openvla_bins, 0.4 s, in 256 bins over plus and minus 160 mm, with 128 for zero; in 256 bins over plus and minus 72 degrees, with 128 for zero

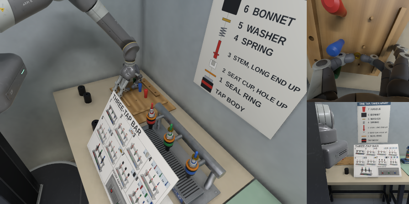R -143 -80 1132, -6 76 64, -76 38 -53, 14, tips 0 -21 158, 30 105 171, 0 16 160, -30 106 172. Camera 703, 6 -76 -65

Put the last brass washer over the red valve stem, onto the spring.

128 125 126 128 128 128 0 128 128 128 128 127 129 128 128 128 128 128 128
